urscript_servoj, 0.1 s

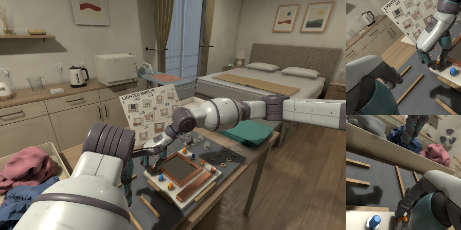R joints 94 29 -83 96 66 -49 8, 730 102 63, 5 5 -100, 50 87 7, 3, tips 22 46 153, 34 70 154, 9 69 154. L joints 61 61 -32 123 58 -77 27, 647 277 172, 0 0 -100, -94 34 0, 119, tips 21 12 152, 30 -128 154, 6 -128 154. Torso joints 477. Base. Camera 259 440 599, 65 -62 -44, -68 -73 2
servoj([1.6347, 0.5036, -1.4415, 1.6819, 1.1575, -0.8539, 0.1463]) # right
rq_move(248) # right
set_thumb([0.022, 0.046, 0.153]) # right
set_index([0.034, 0.070, 0.154]) # right
set_middle([0.009, 0.069, 0.154]) # right
servoj([1.0611, 1.0637, -0.5553, 2.1497, 1.0189, -1.3368, 0.4657]) # left
rq_move(0) # left
set_thumb([0.021, 0.012, 0.152]) # left
set_index([0.030, -0.128, 0.154]) # left
set_middle([0.006, -0.128, 0.154]) # left
set_torso([0.477])
set_base([0.000, 0.000, 0.0000])

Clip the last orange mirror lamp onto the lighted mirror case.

servoj([1.6272, 0.4990, -1.4461, 1.6692, 1.1604, -0.8490, 0.1385]) # right
rq_move(255) # right
set_thumb([0.024, 0.064, 0.146]) # right
set_index([0.032, 0.062, 0.151]) # right
set_middle([0.008, 0.060, 0.150]) # right
servoj([1.0648, 1.0614, -0.5555, 2.1456, 1.0204, -1.3384, 0.4630]) # left
set_thumb([0.022, 0.012, 0.152]) # left
set_base([0.000, 0.000, -0.0001])
